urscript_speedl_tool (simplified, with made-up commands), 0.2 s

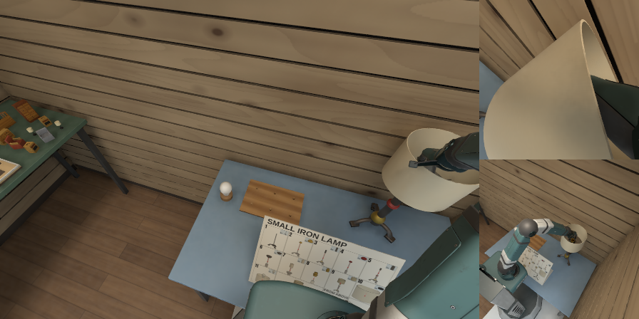R 585 592 414, 21 97 -13, 39 4 92, 47, tips 15 15 124, 24 76 125, 6 76 126. Base. Camera 1693, 0 78 63, 100 0 0

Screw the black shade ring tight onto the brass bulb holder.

speedl(in_tool([-0.005, -0.002, 0.002, 0.00, 0.00, 0.00]), a=5)
rq_move(171)
set_thumb([0.000, 0.000, 0.000])
set_index([0.000, 0.000, 0.000])
set_middle([0.000, 0.000, 0.000])
set_base([0.000, 0.000, 0.00])
